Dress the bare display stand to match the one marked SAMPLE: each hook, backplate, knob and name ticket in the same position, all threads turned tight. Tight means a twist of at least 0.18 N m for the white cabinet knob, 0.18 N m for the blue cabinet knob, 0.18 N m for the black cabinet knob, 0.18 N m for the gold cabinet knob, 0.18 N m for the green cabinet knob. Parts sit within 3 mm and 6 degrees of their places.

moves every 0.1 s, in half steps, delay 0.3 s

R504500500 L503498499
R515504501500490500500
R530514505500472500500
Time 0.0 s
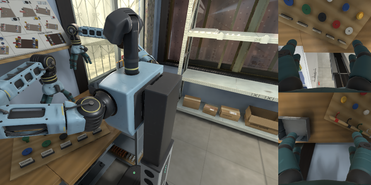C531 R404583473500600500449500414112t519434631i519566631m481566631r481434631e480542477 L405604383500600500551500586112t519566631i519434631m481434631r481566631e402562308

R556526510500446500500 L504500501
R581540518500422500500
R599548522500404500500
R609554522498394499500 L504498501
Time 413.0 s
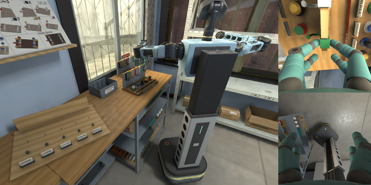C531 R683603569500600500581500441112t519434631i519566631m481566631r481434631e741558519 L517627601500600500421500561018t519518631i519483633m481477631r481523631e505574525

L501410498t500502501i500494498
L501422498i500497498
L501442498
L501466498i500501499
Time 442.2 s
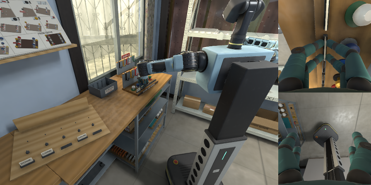C531 R693603517500600500583500444112t519434631i519566631m481566631r481434631e753558470 L514656532501600500419500558003t519511630i519492631m481491631r481510631e514584457

Lm500499500
Lt500500501
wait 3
L501478498
L499456497500502500500
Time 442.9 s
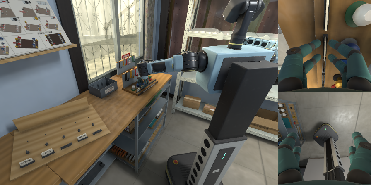C531 R693603517500600500583500444112t519434631i519566631m481566631r481434631e753558470 L514656532501600500419500558015t519516631i519485631m481484631r481515631e514584457

L493428491500514500500
L481418482500532500500
L461434468500560500500
L446464456498586499500
L437488451498598499500
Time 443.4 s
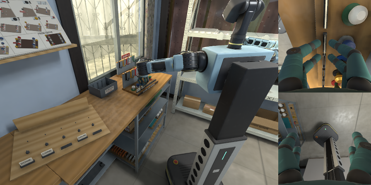C531 R693603517500600500583500444112t519434631i519566631m481566631r481434631e753558470 L514650532500600500420500560015t519516631i519485631m481484631r481515631e512581456

L437500451500598500500
L446502456500584500500
L460502466499564502500
L478500479499538502500
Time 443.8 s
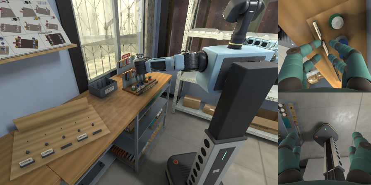C531 R693603517500600500583500444112t519434631i519566631m481566631r481434631e753558470 L505641525501600500455500590015t519516631i519485631m481484631r481515631e508577449

hold
hold
hold
hold
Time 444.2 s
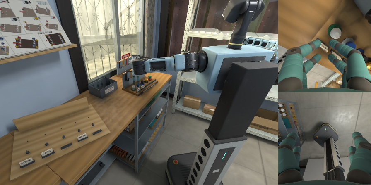C531 R693603517500600500583500444112t519434631i519566631m481566631r481434631e753558470 L497642519500600500497500600015t519516631i519485631m481484631r481515631e506575444

hold
B499505507
B497513519
B494522532
B491529544
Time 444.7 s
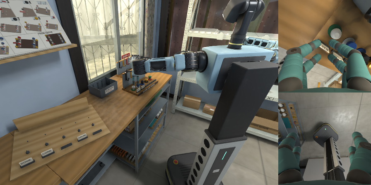C531 R693603517500600500583500444112t519434631i519566631m481566631r481434631e753558470 L497642519500600500499500600015t519516631i519485631m481484631r481515631e506575444

B488536555
B487542564
B485547570
B484549574
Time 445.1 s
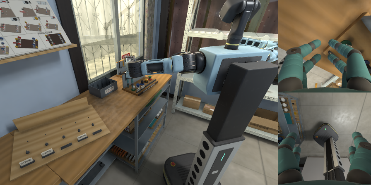C531 R677604519499600500588500452112t519434631i519566631m481566631r481434631e740558476 L481642503500600499490501599015t519516631i519485631m481484631r481515631e497575428

B484549575
B484548573
B485545569
B487541563
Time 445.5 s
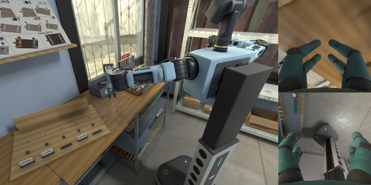C531 R636603515500600500596500471112t519434631i519566631m481566631r481434631e708558487 L449642459500600499469501595015t519516631i519485631m481484631r481515631e480575390

B489535554
B492528542
B495520530
B497511517
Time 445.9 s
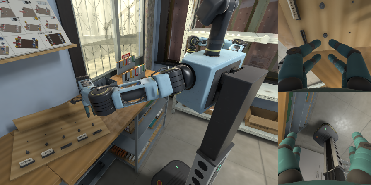C531 R598603502500600500600500492112t519434631i519566631m481566631r481434631e674558491 L426642409500600500450500587015t519516631i519485631m481484631r481515631e471575348

hold
hold
hold
hold
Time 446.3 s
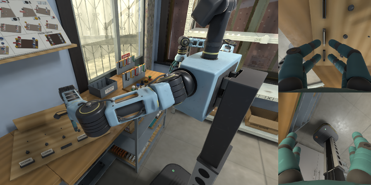C531 R581603494500600500600500501112t519434631i519566631m481566631r481434631e658558490 L419642384500600500442500581015t519516631i519485631m481484631r481515631e470575329

hold
L500522494
L501546496
L503572497
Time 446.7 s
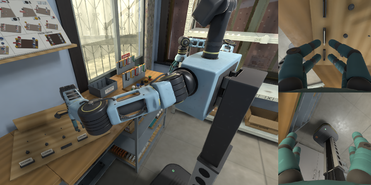C531 R582604495500600500600500501112t519434631i519566631m481566631r481434631e658558490 L420642386500600499442501581015t519516631i519485631m481484631r481515631e470575329

L503584499
L503578499502502501500
L501560496
L501532496
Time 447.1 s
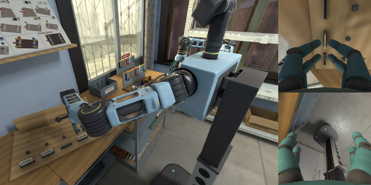C531 R582603495500600500600500501112t519434631i519566631m481566631r481434631e658558490 L420649385500600499442501581015t519516631i519485631m481484631r481515631e470577330

hold
L503502499
hold
hold
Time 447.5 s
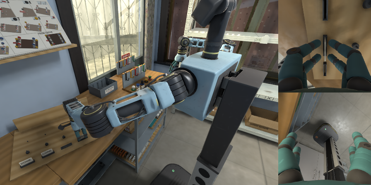C531 R582603495500600500600500501112t519434631i519566631m481566631r481434631e658558490 L420661384501600500443500582015t519516631i519485631m481484631r481515631e470581332

Lt500494500i500505500m500505500r500495500
hold
Lt500494500i500505500m500505500r500495500
Lt500494500i500505500m500505500r500495500
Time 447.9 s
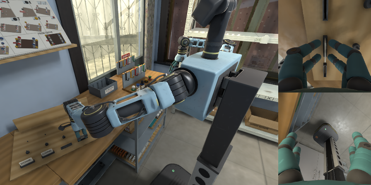C531 R582603495500600500600500501112t519434631i519566631m481566631r481434631e658558490 L420661385500600500443500582015t519515631i519485631m481485631r481515631e470582332

Lt500494500i500505500m500505500r500495500
Li500505500m500505500r500495500
Lt499497499i500502499m500502499r500498499
Lt499494497i500507496m500506497r500494497
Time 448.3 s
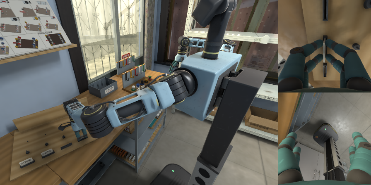C531 R582603495500600500600500501112t519434631i519566631m481566631r481434631e658558490 L420661384500600500443500582001t519508632i519490631m481490631r481509631e470582332

Lt500491495i500512493m500511494r500489494
Lt500490495i500515493m500513494r500487494
L503496499r500488494
L503482499t500491496i500514494
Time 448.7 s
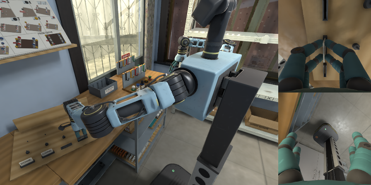C531 R582603495500600500600500501112t519434631i519566631m481566631r481434631e658558490 L420661385500600500443500582000t518506632i519491631m481492631r481507631e470581332

L503466499m500512494
L503442499
L503424503500494500500
L506414519500474500500
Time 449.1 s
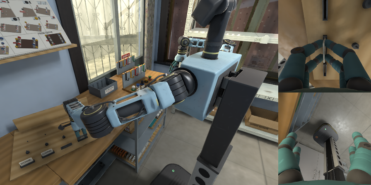C531 R582603495500600500600500501112t519434631i519566631m481566631r481434631e658558490 L420660385500600500443500582000t519506631i519492631m481492631r481507631e470581332

L509420538500448500500
L512442558500424500500
L514466571498408499500
L514482576498402499500
